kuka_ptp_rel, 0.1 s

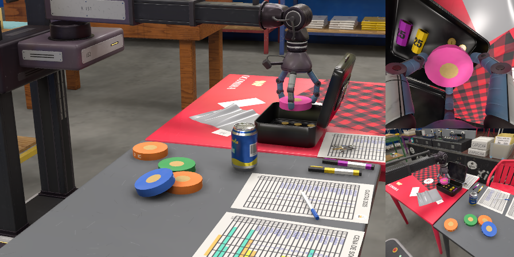R joints 8 198 198 0 -90 -97, 877 -123 819, 0 0 -100, 2 100 0, 90, tips 0 -54 147, 46 25 147, -46 25 147. Torso joints 586. Camera 1248 -1956 1354, -34 89 -32, 94 35 -3

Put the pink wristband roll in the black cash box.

GRIP(75.0)
SET_torso({t1 -10.2})
